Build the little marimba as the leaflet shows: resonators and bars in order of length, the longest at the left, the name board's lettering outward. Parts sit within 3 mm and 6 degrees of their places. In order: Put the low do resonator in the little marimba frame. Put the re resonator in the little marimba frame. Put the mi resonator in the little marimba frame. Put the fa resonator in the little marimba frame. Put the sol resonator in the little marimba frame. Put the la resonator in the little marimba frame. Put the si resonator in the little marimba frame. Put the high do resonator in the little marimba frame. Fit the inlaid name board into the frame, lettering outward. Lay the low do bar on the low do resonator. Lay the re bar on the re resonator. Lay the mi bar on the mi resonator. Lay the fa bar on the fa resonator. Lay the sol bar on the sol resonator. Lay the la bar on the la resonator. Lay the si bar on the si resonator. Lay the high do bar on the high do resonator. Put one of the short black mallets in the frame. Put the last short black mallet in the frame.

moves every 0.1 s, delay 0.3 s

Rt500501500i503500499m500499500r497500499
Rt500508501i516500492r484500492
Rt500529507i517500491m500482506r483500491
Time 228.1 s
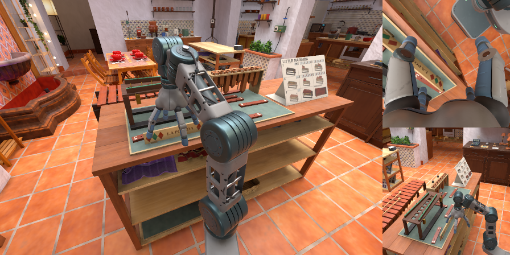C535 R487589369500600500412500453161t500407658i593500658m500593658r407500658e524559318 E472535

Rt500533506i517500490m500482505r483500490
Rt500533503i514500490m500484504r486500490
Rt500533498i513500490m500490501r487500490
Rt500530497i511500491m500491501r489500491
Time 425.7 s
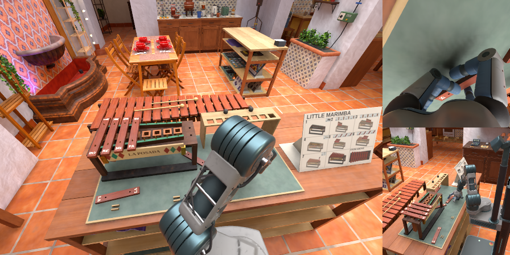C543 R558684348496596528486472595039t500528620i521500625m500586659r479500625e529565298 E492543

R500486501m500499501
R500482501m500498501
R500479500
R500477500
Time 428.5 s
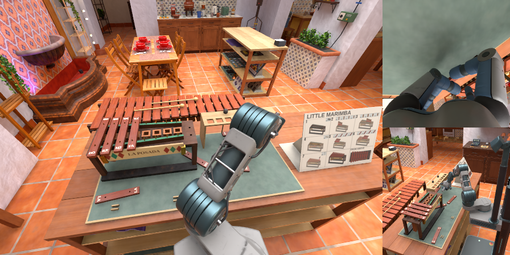C543 R575675402493589544487455588040t500528620i521500625m500588657r479500625e545576327 E492543

R497516515
R498514513
R499508508
R500503503
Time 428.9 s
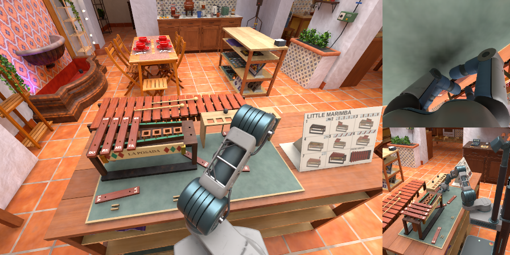C543 R574682409493589544487455588040t500528620i521500625m500588657r479500625e547581333 E492543

hold
hold
hold
R500501499497500499500
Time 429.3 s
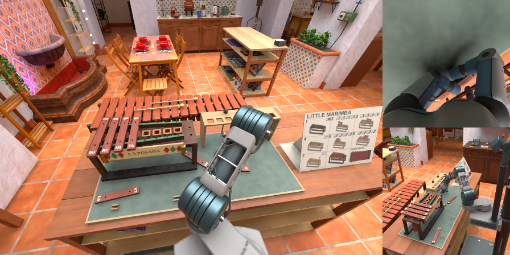C543 R574684411493589545487455588040t500528620i521500625m500588657r479500625e548583335 E492543

R500503497494500499500
R500503498495501499500
R500502499
R500500497499500500500
R501500493
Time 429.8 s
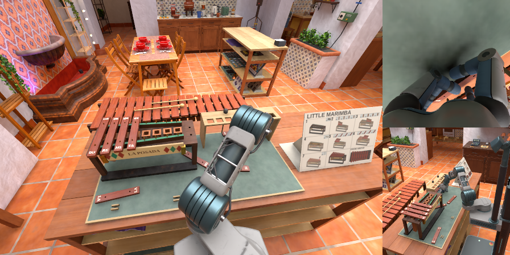C543 R574685410494591540487459590040t500528620i521500625m500588657r479500625e547583336 E492543

R503500485
R504500478m500499501
R504500475m500498501
R505500475m500497502
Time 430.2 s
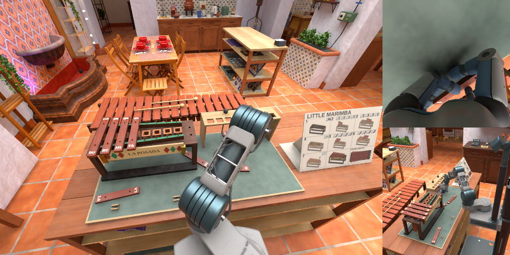C543 R574685408494592539487461591041t500528620i521500625m500588657r479500625e547582334 E492543

R505500474
R505500474m500496501
R504500475
R504500475m500498500
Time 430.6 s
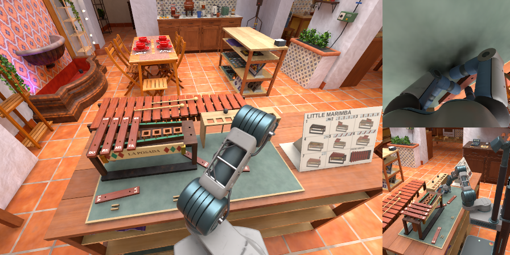C543 R576685399494592539487460591041t500528620i521500625m500588658r479500625e547580330 E492543

R505501474m500500499e501498485
R505500474m500502498
R505500474m500503498
R505501475
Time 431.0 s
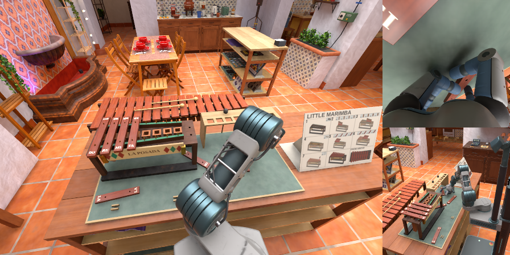C543 R578685387494592539487460591039t500528620i521500625m500586658r479500625e548577322 E492543

R505500475m500501500
R504499477m500497502
R502496487m500496503
R501493497m500496503
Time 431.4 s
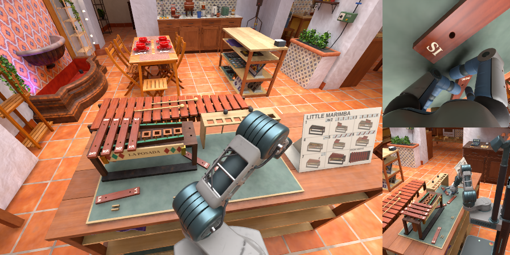C543 R580686376494592539487460591042t500528620i521500625m500589656r479500625e548575316 E492543

R500490501m500495503
R500485501m500499500
R500477501m500501499
R500469501
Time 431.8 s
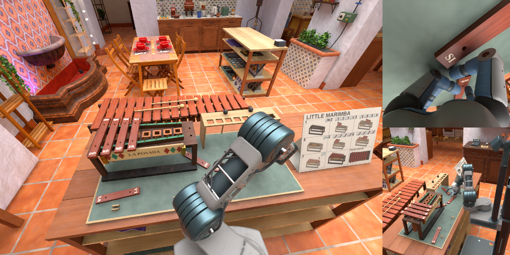C543 R581684372494592539487460591040t500528620i521500625m500587658r479500625e547573313 E492543

R500465500
R500467500
R500480500
R500493501
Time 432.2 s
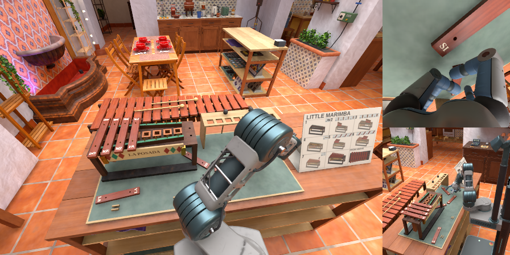C543 R581673372494592539487461591040t500528620i521500625m500587658r479500625e542568310 E492543

hold
hold
hold
R501500506496500499500
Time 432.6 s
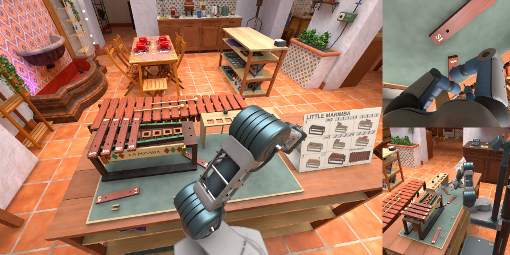C543 R581666372494592539487461591040t500528620i521500625m500587658r479500625e540566309 E492543

R503500514492500499500
R504501520488500498500
R505503523486500498500
R503508520488500498500
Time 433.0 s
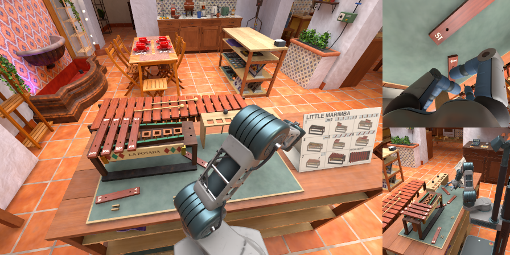C543 R582666375495594534486466593040t500528620i521500625m500587658r479500625e541567312 E492543

R503515514492500499500
R501519506
R501520502
R500519500e502510503
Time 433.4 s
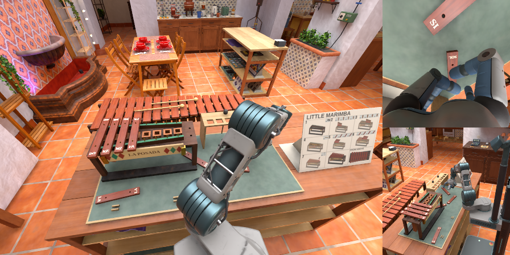C543 R583670382497598517486482597040t500528620i521500625m500587658r479500625e543572323 E492543

R500517500
R500510500
R500503500
hold
